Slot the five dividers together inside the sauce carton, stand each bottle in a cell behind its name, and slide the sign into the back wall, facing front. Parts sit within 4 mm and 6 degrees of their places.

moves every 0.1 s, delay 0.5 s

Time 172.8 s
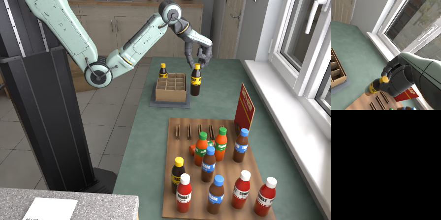C534 R536600489506600502592494538016t519537648i531573650m508573650r486551568e440596457

R484504550501495500500
R484504550501495500500
R484504550500496500500
R484504551501496500500
R483504551501495500500
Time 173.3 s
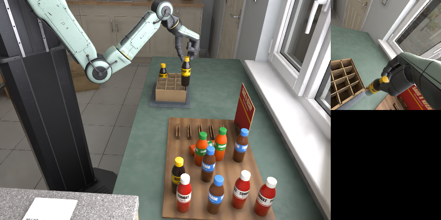C534 R527603517506600502589494545016t519537649i531573650m508573650r486551568e436597467

R483504550501495500500
R485504547501496500500
R489510535501497500500
R493514520
R497510508501499499500
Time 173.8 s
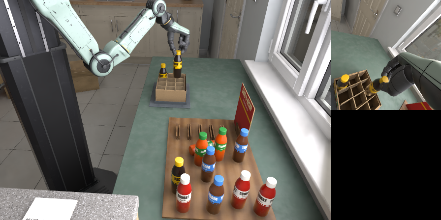C534 R519606546505600502585494553016t519537649i531573650m508573650r486551568e435595477

hold
hold
hold
hold
hold
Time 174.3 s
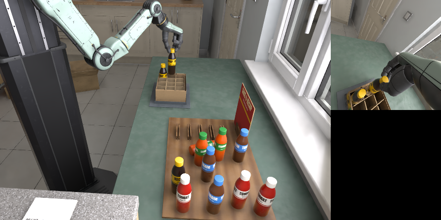C534 R512611566505600503582494558016t519537649i531573650m508573650r486551568e434592486

hold
R500503499500500501500
R501507499
R501510499
R500511500
R499514500
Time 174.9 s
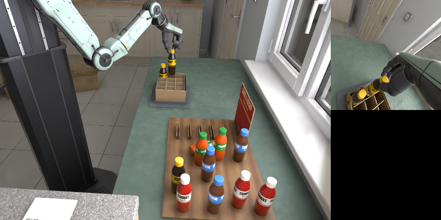C534 R513611565506600503581493558016t519537649i531573650m508573650r486551568e434592486

R500517500
R500522500
R500525500
R499524499
R499520499
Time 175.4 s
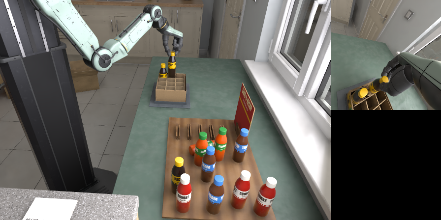C534 R513616565504600503581494558016t519537649i531573650m508573650r486551568e433593485

R500514500
R500510500
hold
hold
hold
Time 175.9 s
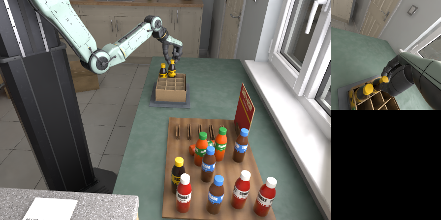C534 R513628565504600503581495558016t519537649i531573650m508573650r486551568e431595482

Rt501522493i498489496m500489495
Rt500508498i499496499m500496499
R500499500t500499500i500501500m499500500
Rm500501500
Ri500501500
Rt500500499i500501500m500501500
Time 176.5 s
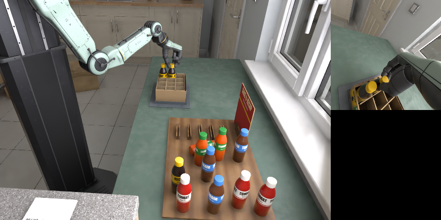C534 R513633565505600503581494558017t519537649i531573650m508573650r486551568e430595481

R499497500t500498500i500503500m500503500
R499493500t500494500i500507500m500508500r500499503
R500485500t500493500i500507500m500509499r501498507
R500478496t500496500m500506500r501497508
R501480479500502500500m500502500r500499507
R501486461500504501500r500500505
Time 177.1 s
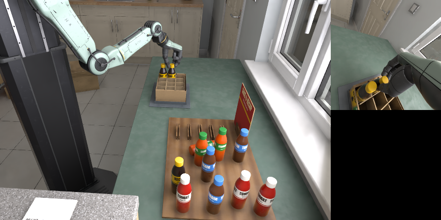C534 R513633565505600503581494558022t519534648i531576650m508575651r486551568e430595481

R500493449500506501500r500500503
R501498445499506500500
R501500445499506500500
R501501445499507501500r500500501
R501501445499507501500
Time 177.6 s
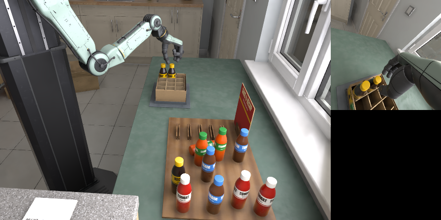C534 R513624559505600504583494556036t519528649i531583650m508584650r486549577e430595480

R501500445499506500500
R501500444499506500500
R501501444499506500500
R501501445499507500500
R501500445499507501500
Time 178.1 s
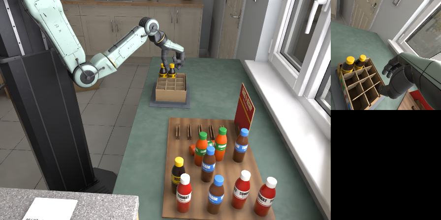C534 R513622529505600503589494546036t519528649i531583650m508584650r487548580e422601466

R501500445499506501500
R501500445499506500500
R501500445499507500500
R501500445499507500500
R501500445499507500500
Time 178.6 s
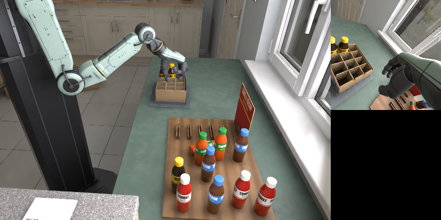C534 R513622499505600503594494535036t519528649i531583650m508584650r487548580e412604455

R501500445499506500500
R501500445499506500500
R501500444499507500500
R501500445499507501500
R501500445499507501500
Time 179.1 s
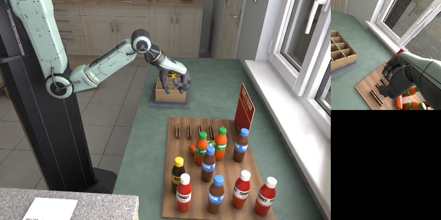C534 R513622468505600502597494523036t519528649i531583650m508584650r487548580e405605451

R502500445498507500500
R502500445498506500500
R501500445499506500500
R501499445499507500500
R501499446499507501500
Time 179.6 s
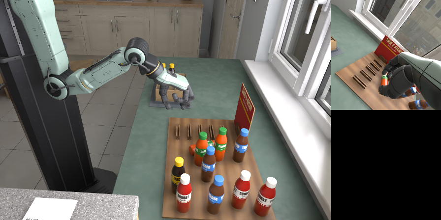C534 R513622438505600502599495511036t519528649i531583650m508584650r487548580e406605449

R501500446499506501500
R501500446499506500500
R501501448499506500500
R501507461499505500500
R500512477499503500500
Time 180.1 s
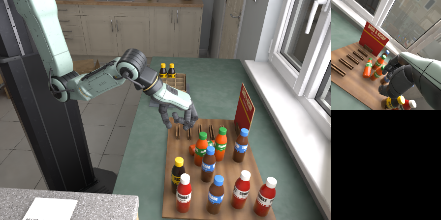C534 R513622407506600501600494499036t519528649i531583650m508584650r487548580e413604443

R500508490
R500502498499501500500
hold
hold
R501508500t500502500i500497500m500498500
